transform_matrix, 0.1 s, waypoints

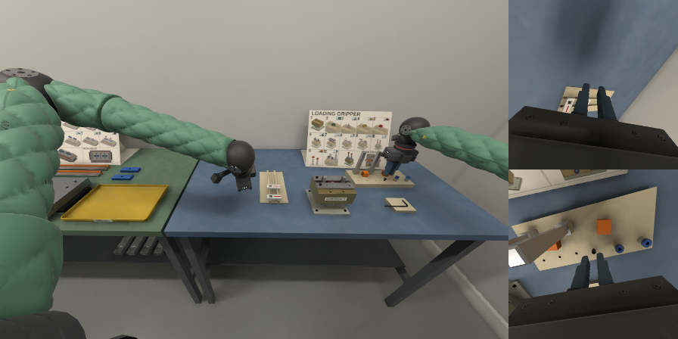R 893 -438 73, 0 0 -100, 21 -98 0, 15. L 627 173 114, 49 11 -87, 79 38 49, 15. Base. Camera 149 18 536, 79 19 -58, 23 -97 0
right matrix: 0.978 0.210 -0.004 0.893 0.210 -0.978 0.001 -0.438 -0.004 -0.002 -1.000 0.073; gripper: 0.015
left matrix: -0.381 0.786 0.487 0.627 0.920 0.376 0.113 0.173 -0.094 0.491 -0.866 0.114; gripper: 0.015
base: 0.000 0.000 0.000

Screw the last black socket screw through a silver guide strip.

right matrix: 0.979 0.206 -0.006 0.894 0.206 -0.979 -0.002 -0.438 -0.006 0.001 -1.000 0.062; gripper: 0.018
left matrix: -0.381 0.785 0.488 0.627 0.920 0.376 0.113 0.173 -0.095 0.492 -0.866 0.114
base: 0.000 0.001 0.000
